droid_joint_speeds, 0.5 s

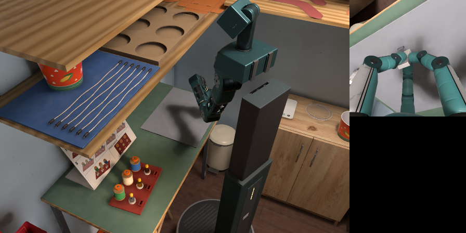R joints 25 18 87 -42 -107 -93, 404 -231 943, 0 0 -100, 57 82 0, 4, tips 0 -11 152, 9 5 152, -9 5 152. Torso joints 818. Base. Camera -610 916 2223, 56 -50 -66, -66 -75 1

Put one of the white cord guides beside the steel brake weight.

[-0.34, -0.42, 0.65, 0.00, 0.05, -0.40, 1.00, 0.000, 0.000, 0.000, 0.000, 0.000, 0.000, -0.001, -0.002, 0.000, 0.000, 0.000, 0.000, 0.000]
